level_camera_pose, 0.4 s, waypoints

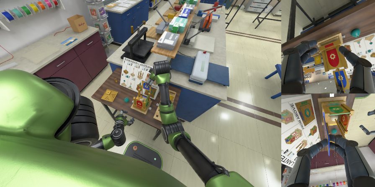R 59 564 465, -34 94 5, -39 -10 -91, 0, tips 0 -7 144, 12 7 146, -12 6 146. L -91 729 269, 33 77 55, -60 -28 75, 55, tips 0 37 145, 12 -36 147, -12 -36 146. Base. Camera 844, 0 83 55, 100 0 0
R515641366466594505461490409000t500500500i500500500m500500500 L477682317533577555440472575055t500500500i500500500m500500500 B500500500

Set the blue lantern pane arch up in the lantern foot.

R511642365465593505461490409000t500523486i500481490m500480489
